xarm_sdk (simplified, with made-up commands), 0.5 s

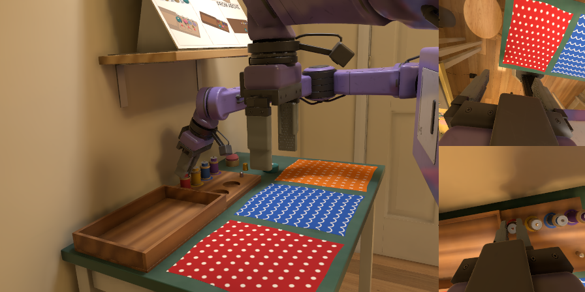R 677 -83 76, 50 -8 -86, -17 -99 0, 20. L 360 250 232, 0 0 -100, -17 -99 0, 94. Base. Camera 252 758 373, 34 -91 -24, -94 -34 -5
right.set_servo_cartesian([676.6, -83.4, 76.0, 180.0, -30.1, -9.5])
right.set_gripper_position(184)
left.set_servo_cartesian([359.7, 249.8, 231.6, -179.8, 0.0, -9.5])
left.set_gripper_position(850)
base.move(0.0, 0.0, 0.0)

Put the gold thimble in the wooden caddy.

right.set_servo_cartesian([671.0, -82.3, 82.2, 180.0, -30.2, -9.5])
right.set_gripper_position(319)
base.move(-0.2, 0.0, 0.0)
